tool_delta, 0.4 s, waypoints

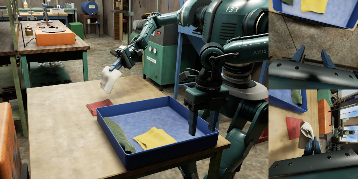R -99 348 1120, -64 51 -57, -38 -86 -33, 5. L 198 354 598, 0 100 -1, 93 1 38, 57. Base. Camera 518, 1 37 93, 100 -2 0

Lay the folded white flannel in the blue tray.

R649534542512484510499 L500500500 B500500500
